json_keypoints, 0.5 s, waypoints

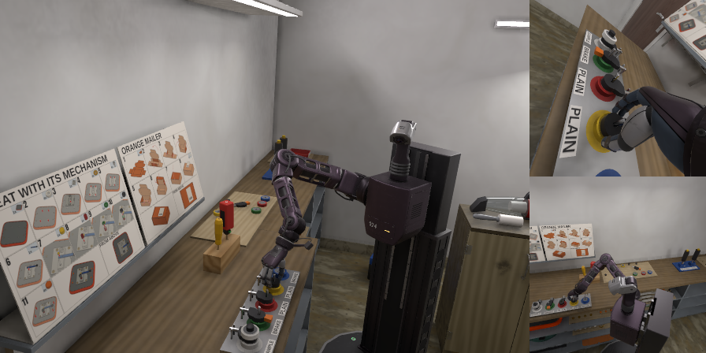R 523 -115 51, 0 0 -100, 100 8 0, 42, tips 12 10 105, 20 63 106, 5 67 106, -9 36 47, -18 35 42. Base. Camera 1325 770 817, -61 -73 -32, -77 63 4
{"arm": {"points": [523.8, -114.5, 171.2, 492.6, -117.4, 51.3, 554.4, -112.7, 51.1], "thumb": [12.0, 10.4, 104.9], "index": [19.8, 63.4, 105.7], "middle": [5.2, 66.5, 105.7], "ring": [-8.9, 36.1, 46.5], "little": [-18.4, 35.2, 42.3]}, "base": [0.0, 0.0, 0.000]}

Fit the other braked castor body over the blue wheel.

{"arm": {"points": [524.5, -114.5, 186.5, 490.5, -117.6, 66.6, 557.8, -112.4, 66.4], "thumb": [12.5, 8.8, 104.9], "index": [19.8, 70.1, 105.7], "middle": [5.2, 69.8, 105.8], "ring": [-7.8, 32.9, 53.8], "little": [-18.1, 32.6, 49.0]}}
